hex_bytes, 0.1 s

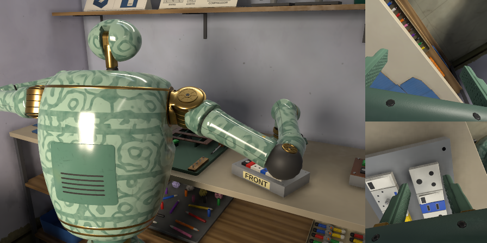R 332 522 1029, -1 100 1, -76 -1 -64, 50. L -506 470 1371, 0 100 -1, -98 0 -19, 110. Base. Camera 595, -1 31 95, 100 2 0

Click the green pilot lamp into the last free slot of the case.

70F7B47C980080175F96A800800800800800800000800800800
